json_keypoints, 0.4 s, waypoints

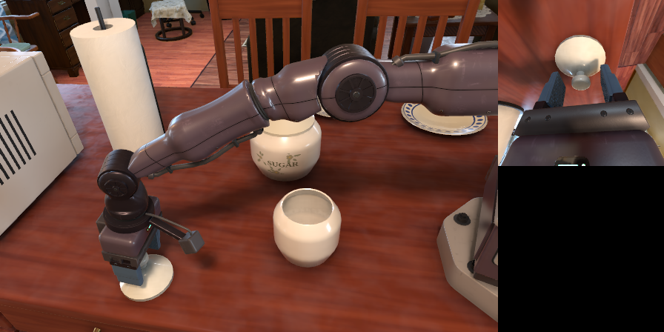R 526 304 53, 13 4 -99, -35 94 0, 60. Camera 156 507 514, 45 -65 -61, -85 -52 -7
{"arm": {"points": [510.2, 298.8, 171.4, 540.0, 266.7, 52.8, 512.3, 341.6, 52.4]}}

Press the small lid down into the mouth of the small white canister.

{"arm": {"points": [510.2, 298.8, 172.5, 533.4, 284.6, 53.7, 518.9, 323.9, 53.6]}}
